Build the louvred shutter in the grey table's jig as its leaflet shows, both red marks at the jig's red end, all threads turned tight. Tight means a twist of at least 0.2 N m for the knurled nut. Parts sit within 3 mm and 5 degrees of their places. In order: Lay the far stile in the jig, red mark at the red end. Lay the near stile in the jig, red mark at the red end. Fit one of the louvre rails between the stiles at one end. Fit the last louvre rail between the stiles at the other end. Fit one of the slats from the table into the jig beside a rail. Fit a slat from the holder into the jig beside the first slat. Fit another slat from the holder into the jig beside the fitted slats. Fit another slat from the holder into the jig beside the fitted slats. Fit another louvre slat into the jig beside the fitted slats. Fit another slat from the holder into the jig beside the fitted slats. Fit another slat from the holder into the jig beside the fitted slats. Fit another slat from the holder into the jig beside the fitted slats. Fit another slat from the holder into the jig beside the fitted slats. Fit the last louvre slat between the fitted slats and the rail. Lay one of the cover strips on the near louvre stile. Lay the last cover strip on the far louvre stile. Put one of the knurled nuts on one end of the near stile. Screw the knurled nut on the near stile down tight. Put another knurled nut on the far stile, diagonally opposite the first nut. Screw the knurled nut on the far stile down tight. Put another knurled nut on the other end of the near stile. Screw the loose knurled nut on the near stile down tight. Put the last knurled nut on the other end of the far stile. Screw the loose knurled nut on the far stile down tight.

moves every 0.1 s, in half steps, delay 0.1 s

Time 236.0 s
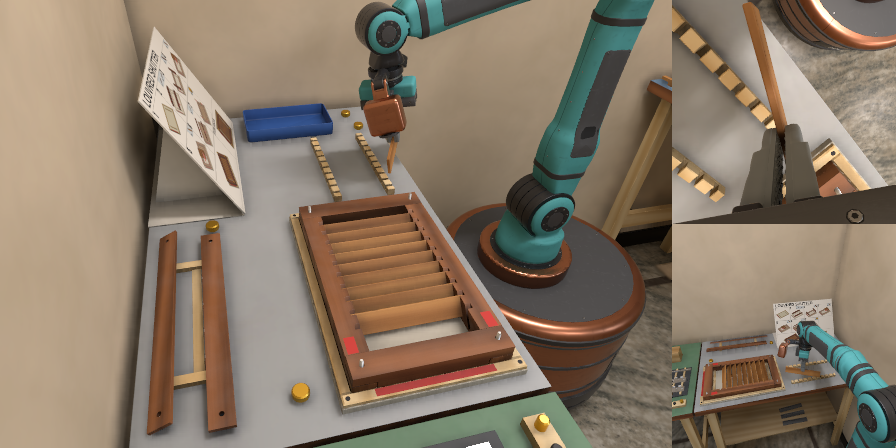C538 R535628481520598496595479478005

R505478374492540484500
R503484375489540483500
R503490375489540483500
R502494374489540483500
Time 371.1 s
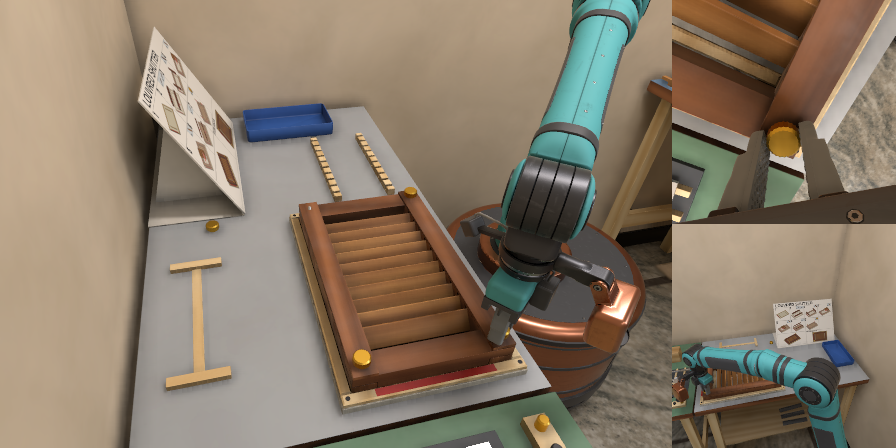C538 R564640362500600500569500572025

R502498503500624500500
R502498503500624500500
R502498503500624500500
R502498503500624500500
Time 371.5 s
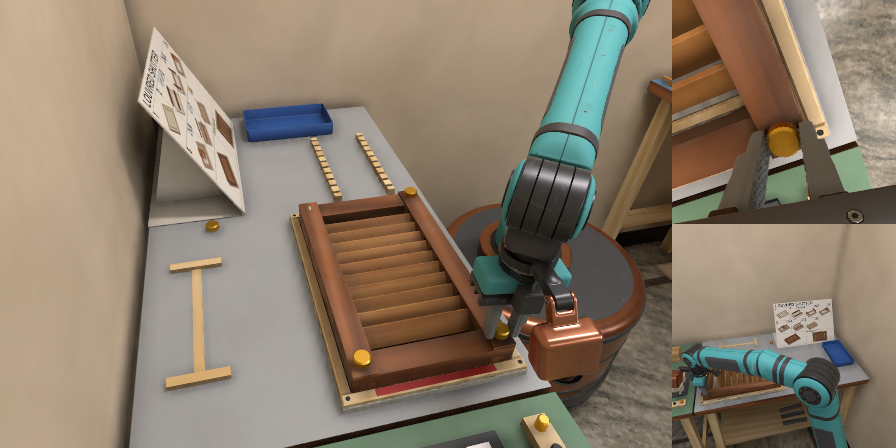C538 R564640362500600500600500499025

R502498503500624500500
R502498503500626500500
R502498503500626500500
R502498503500624500500
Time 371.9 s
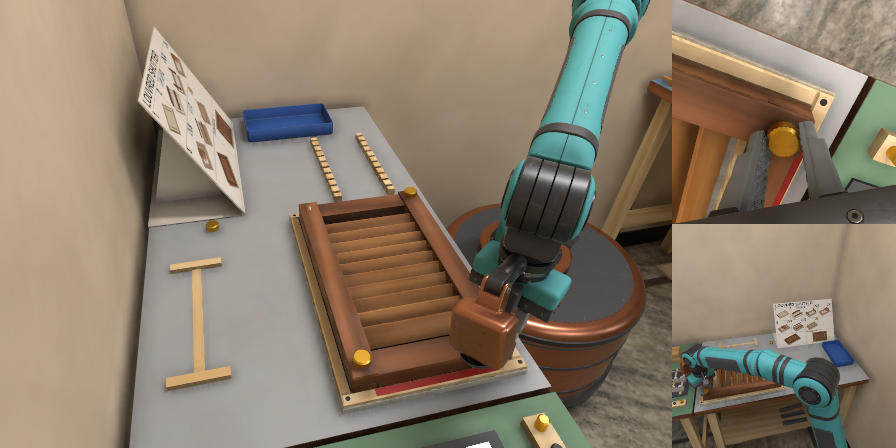C538 R564640362500600500567500426025

R502498503500624500500
R504498502500624500500
R504498502500624500500
R504498502500624500500
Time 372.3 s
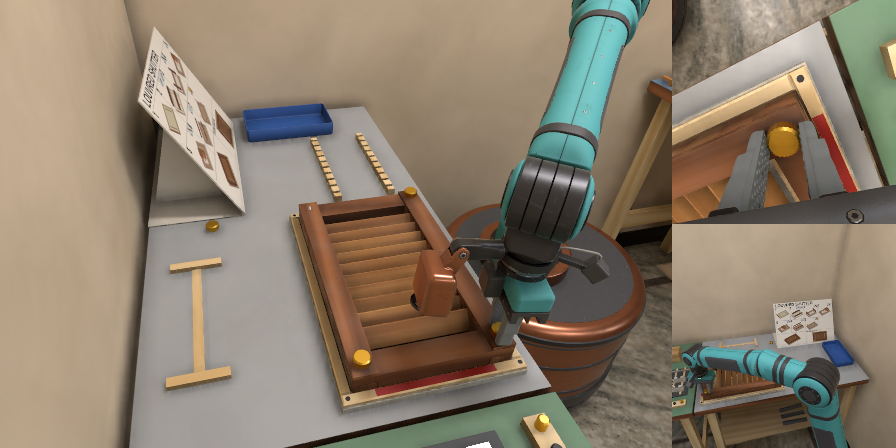C538 R564640363500600500493500400025

R504498502500626500500
R504498502500626500500
R504498502500624500500
R503498501500624500500
